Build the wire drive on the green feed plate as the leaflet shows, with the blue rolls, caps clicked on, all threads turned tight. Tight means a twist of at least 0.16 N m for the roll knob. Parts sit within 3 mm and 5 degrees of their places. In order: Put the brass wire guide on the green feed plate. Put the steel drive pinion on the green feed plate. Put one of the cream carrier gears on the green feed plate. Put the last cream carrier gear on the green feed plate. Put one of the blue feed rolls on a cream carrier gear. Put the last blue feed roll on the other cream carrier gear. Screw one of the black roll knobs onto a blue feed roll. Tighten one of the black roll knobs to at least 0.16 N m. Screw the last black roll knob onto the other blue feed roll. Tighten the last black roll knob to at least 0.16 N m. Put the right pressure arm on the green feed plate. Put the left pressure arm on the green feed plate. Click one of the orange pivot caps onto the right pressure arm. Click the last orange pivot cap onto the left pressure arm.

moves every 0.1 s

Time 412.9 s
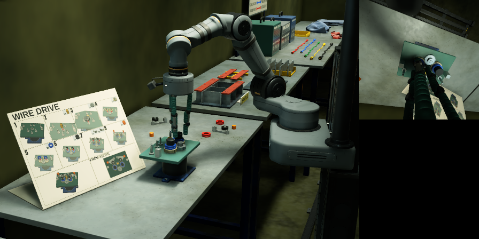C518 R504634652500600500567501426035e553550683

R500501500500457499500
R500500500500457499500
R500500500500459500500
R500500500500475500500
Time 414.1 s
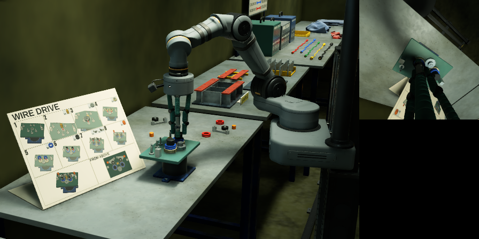C518 R505635652500600501582500442028e553550683

R499500499500532501500
R499500499500532501500
R499500499500530500500
R499500499499519500500
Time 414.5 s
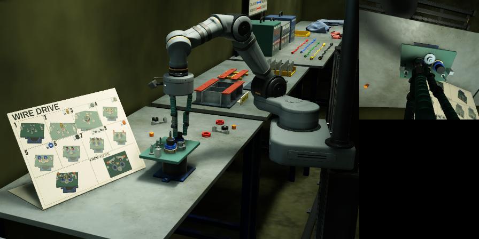C518 R505635652500600501548501412027e553551683

hold
R499500500500502501500
hold
hold
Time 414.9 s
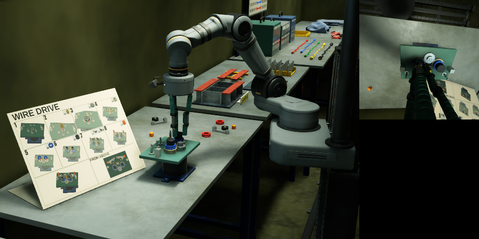C518 R505635652500600500542500409027e554551683

R499500499500500500510
R499500499500500500508
hold
hold
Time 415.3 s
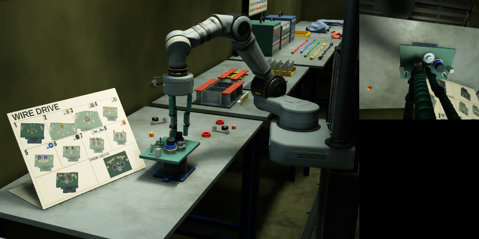C518 R504635652500600500542500409035e553551683

R501500501500497500500
R500500501500483500500
R500500500500467500500
R500500500500460500500
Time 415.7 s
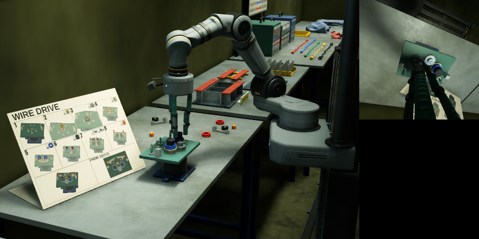C518 R504635652500600500569501428035e553550683

R500500500500458499500
R500500500500458499500
R500500500500461499500
R500500500500476500500
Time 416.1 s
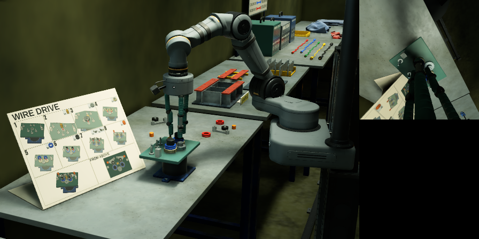C518 R504635652500600500596500473035e553549683

hold
R500500500500499500500
hold
hold
R500500500500513500479
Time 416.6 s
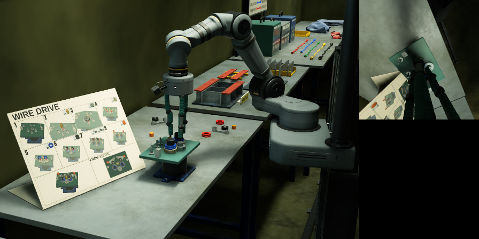C518 R504635652500600500598500481035e553549683

R500500500500526501500
R500500500500531501500
R500499499500531500500e502504502
R499499499500531500500
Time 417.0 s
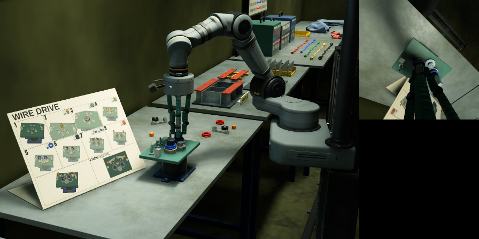C518 R505635652500600501582500443028e553550683

R499500499500531501500
R499500499500532501500
R499500499499530501500
R499500499499519500500
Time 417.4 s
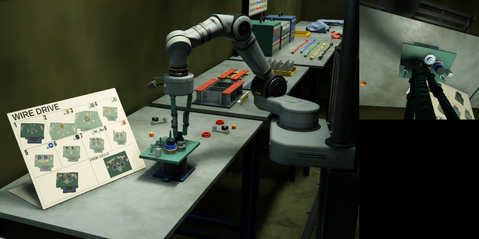C518 R505635652500600501549500413027e554551683

hold
R499500500500502500500
hold
R499500499500501500510
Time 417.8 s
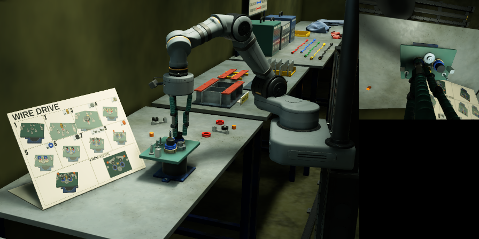C518 R505635652500600500544500410027e553551683

R499500499500501500508
hold
R500500500
R501500501500497500500
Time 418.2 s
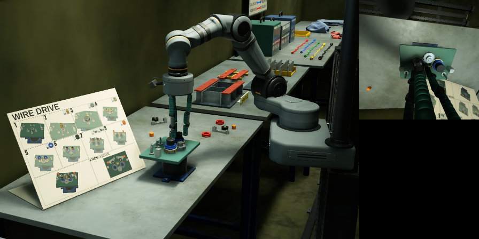C518 R504635652500600500543500410035e553551683

R501500501500483500500
R500500500500467500500
R499500499500460500500
R500500500500459500500
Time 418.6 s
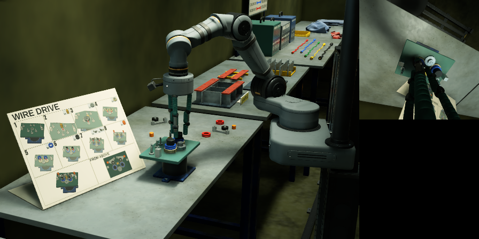C518 R504635652500600500575500434035e553550683

R501500500500459499500
R500500500500462499500
R500500500500476500500
hold
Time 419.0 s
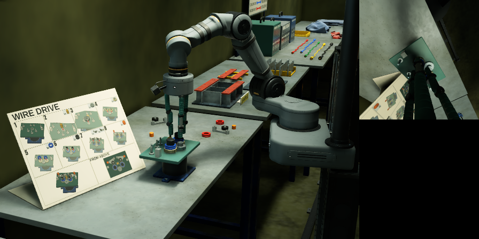C518 R504635652500600500598500479035e553549683

hold
hold
R499500500500513500476
R499500500500526500500
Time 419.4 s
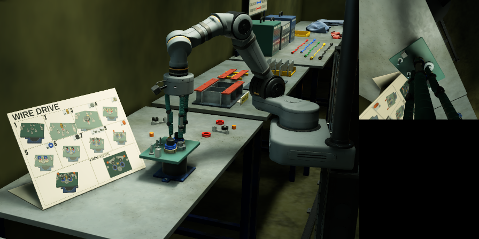C518 R505635652500600500597500478035e553549683

R500500500500531500500
R500500499500531500500e501503501
R499500499500531501500
R499500499500532501500
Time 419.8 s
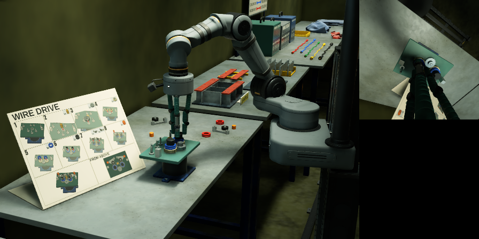C518 R505635652500600500574500433028e553550683

R499500499500532501500
R499500499500530500500
R499500499500519500500
hold
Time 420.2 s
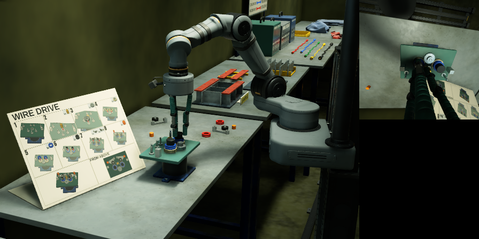C518 R505635652500600500545500411027e553550683

hold
R499500500500501501510
R499500500500500501508
hold
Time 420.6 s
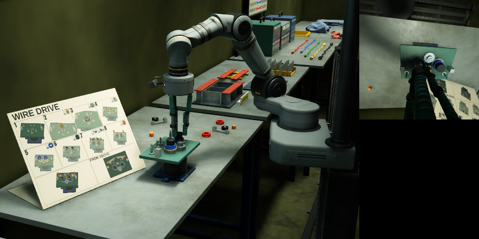C518 R504634652500600500542501409030e554550683

hold
R501500500500497500500
R501500500500479499500
R500500500500459499500
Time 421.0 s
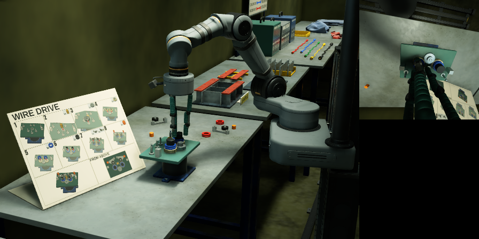C518 R505634652500600500554500416035e554550683

R500500500500450499500
R500500500500449499500
R500500500500448500500e499501499
R500500500500448500500
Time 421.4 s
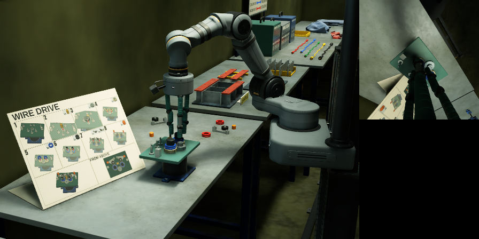C518 R504635652500600501597500476035e553549683

R500500500500448499500
R500500499500448499500
R499500500499448499500
R500498500499452499503
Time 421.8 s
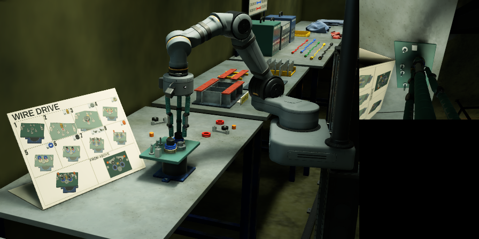C518 R504634652500600500586500551035e553549683

R501491501500470500500
R501484502500489502500
R506484514500495507500
R512489528499494511500
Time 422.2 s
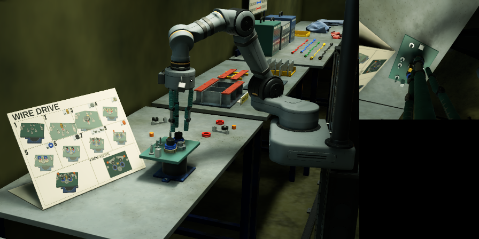C518 R505630654495600500568503573038e558546686

R516495538500491513500
R516499540501489513500
R515502537504487512500
R515503536506486510500
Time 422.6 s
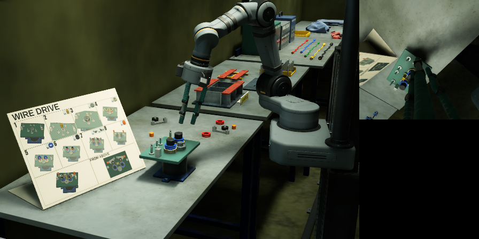C518 R512629670476597500553514583038e579540699

R515503535507486508500
R514503535508486507500
R513504534510485504500
R513505533511485502500
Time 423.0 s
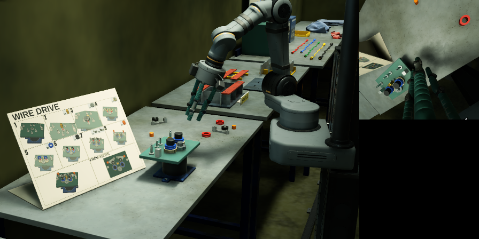C518 R517630684465594504535510593038e592538707

R512505532510485500500
R512505530510486499500
R508503519506492499500
hold
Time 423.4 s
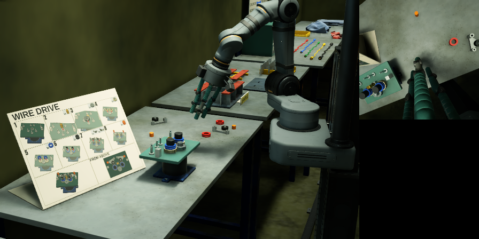C518 R523632697463592509514495599038e599537710

hold
hold
R505502514505494498500
R510505527509487497500
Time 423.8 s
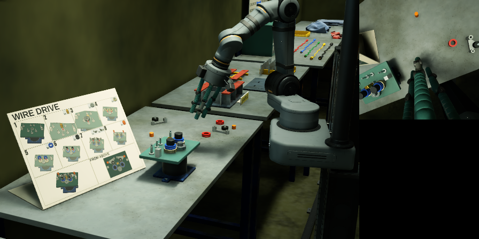C518 R523632699463592511510492599038e599537710

R512506532509485496500
R512506532509485495500
R512507532509485494500
R511507533508485493500
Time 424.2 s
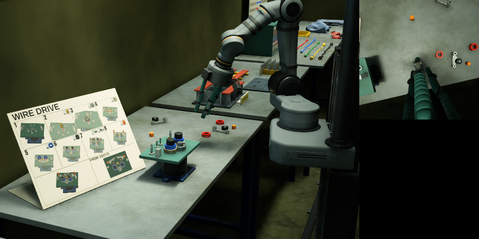C518 R528635713467593515487479597038e603537711

R512507533507485492500
R512508534506485491500
R512509534504485490500
R512509535502486488500
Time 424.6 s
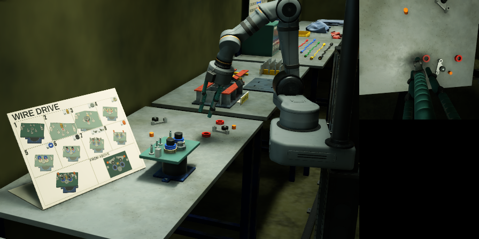C518 R533638726474595517465475590038e602538713

R512510536499486488500
R512512537497487488500
R512514538495488488500
R512516537493489488500
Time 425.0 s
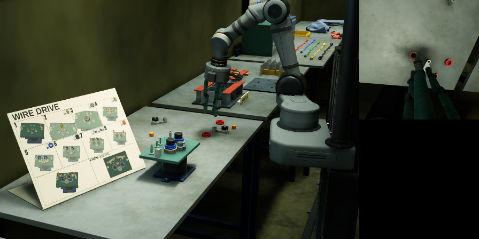C518 R538644744491599508442488581038e593540720

R510519533493492491500
R509521527496496494500
R506521516499498498500
R503519506
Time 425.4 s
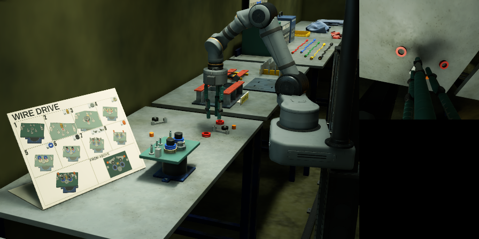C518 R542653755500600499436501577038e584546730

R501513501501500500500
R499507500e500505502
Re502502500
hold
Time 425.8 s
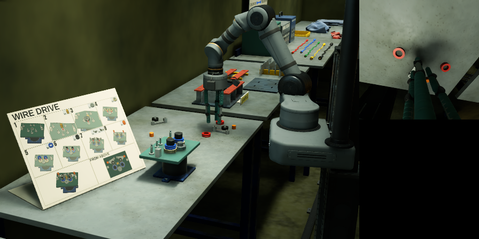C518 R542657756500600500436500577038e583547732

hold
hold
hold
R500505499500500500496
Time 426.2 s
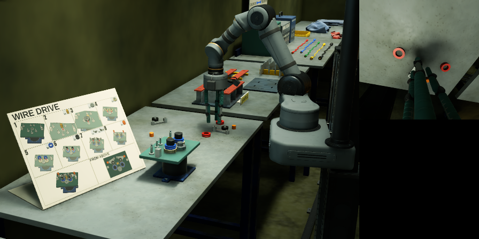C518 R542656756500600500436500577038e583547731

R500511499500499500492
R500514499
R500513500500500500493
R500510500
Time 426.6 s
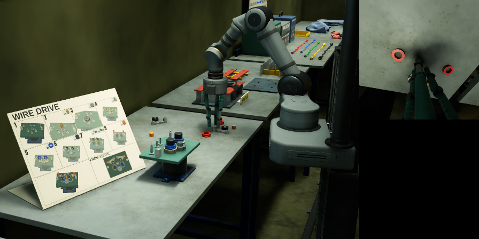C518 R542662755500600500435500576027e581549733

R500507500
hold
R500501500
hold
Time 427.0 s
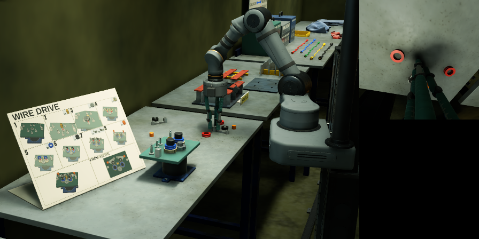C518 R542664755500600500435500576025e580550733

R500500500500500500484
hold
R500500500
hold
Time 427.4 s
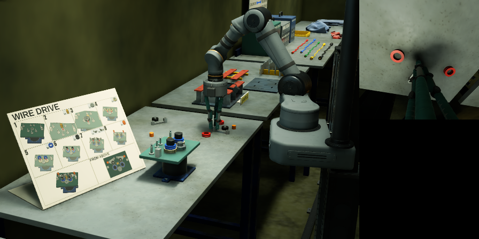C518 R542664755500600500435500576017e580550733

hold
hold
hold
hold
R499490498
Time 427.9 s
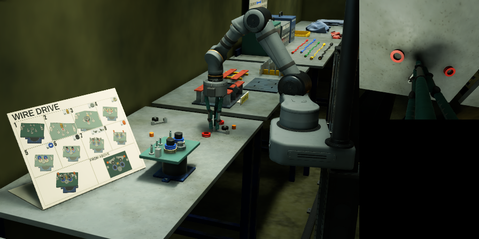C518 R542663755500600500435500576017e580550733

R497480494500499500500
R491472483500496500500
R486470470500494500500
R481472461500493499500
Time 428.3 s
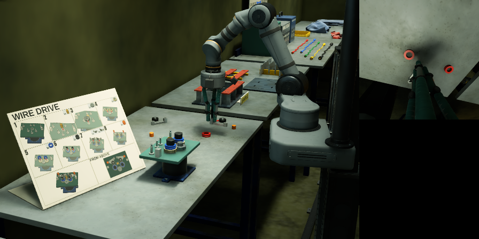C518 R538651746499600501431499572017e583545727

R479476456500492499500
R477478454499490499500
R477480453499489500500
R477482453499489500500
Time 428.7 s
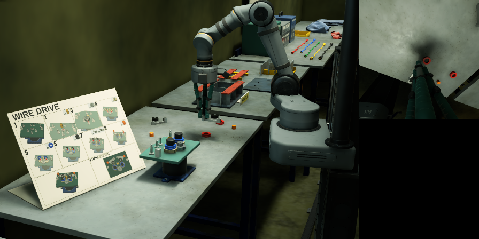C518 R528642726500600500421500561017e581542718

R477483452500488500500
R476484452500487500500
R476485452499487500500
R476486452499487500500
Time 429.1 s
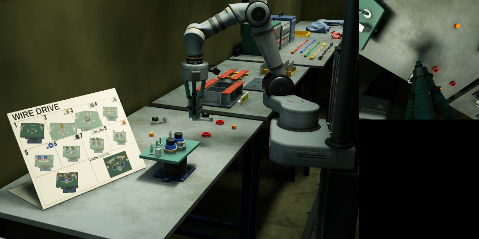C518 R519636708500600500412500547017e575541709

R476487452500486500500
R476488451500486500500
R476488450499487500500e476507479
R476489451499487500500e475508478
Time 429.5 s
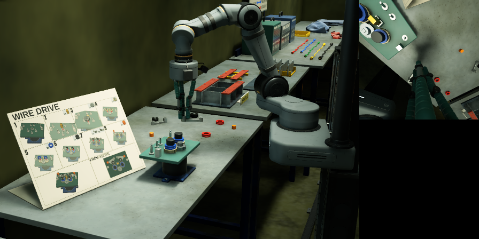C518 R508630684501600500403501526016e564543700

R477490451499487500500e474508475
R476491451500488501500
R475491450500489501500
R475492450500490501500
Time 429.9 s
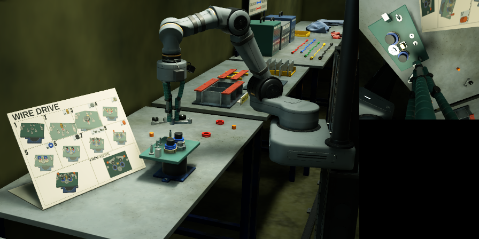C518 R498625662500600500400500508016e552546688

R476494450500490500500
R476496450500491500500
R476498451499493501500
R478502454499496501500
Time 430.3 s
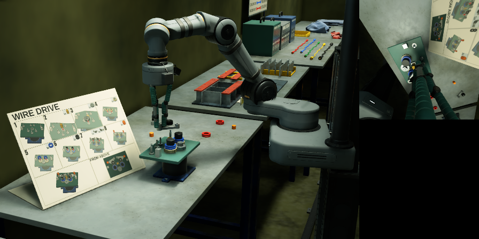C518 R487624641501600500400501496017e539552672

R481506461500498501500
R487511474500499501500
R493515487
R497512497
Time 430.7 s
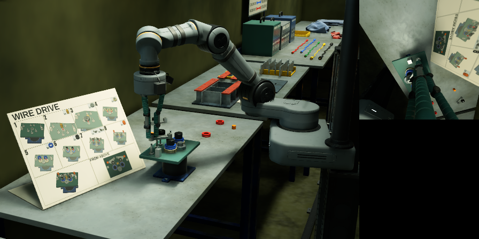C518 R483629631500600500400501495017e532558662

R500507500
hold
hold
hold
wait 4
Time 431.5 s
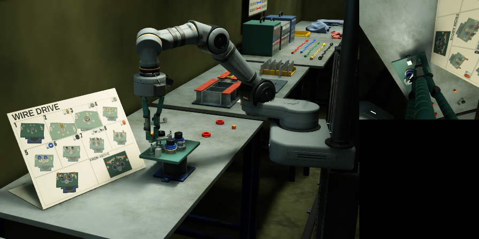C518 R482630631500600500400500495017e532558662

R501501500501500500500
R501502501503499500500
R501502501504499499500
R501503501
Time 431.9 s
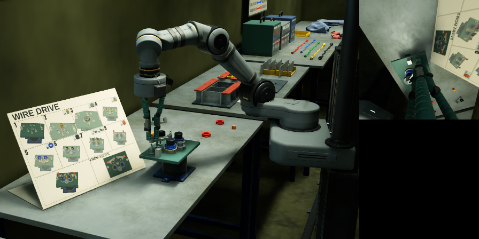C518 R483630631501600503400501494017e532558660

hold
R500503501
R500503500
R500504500
